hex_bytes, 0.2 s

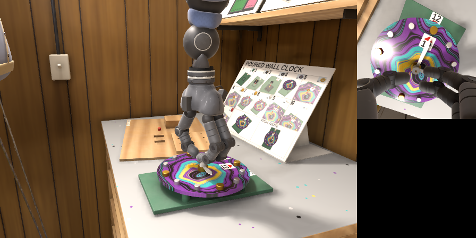R 53 263 603, 2 100 -2, 63 -2 -78, 20, tips 0 -24 159, 15 22 160, -15 16 158. Camera 337, 0 27 96, 100 0 0

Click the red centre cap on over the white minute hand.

84775F77E800800800DA780080080080080080080080F80D
